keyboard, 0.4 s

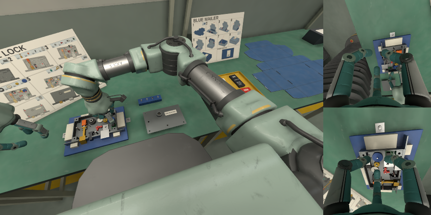R -235 475 284, -4 100 7, -33 6 -94, 38, tips 0 -26 147, 24 15 147, -23 13 147. L -409 367 145, 0 100 0, -59 0 81, 41, tips 0 21 147, 18 -11 147, -37 -22 146. Base. Camera 537, 0 82 57, 100 0 0

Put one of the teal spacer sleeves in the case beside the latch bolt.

R> r1 x3 L> x1
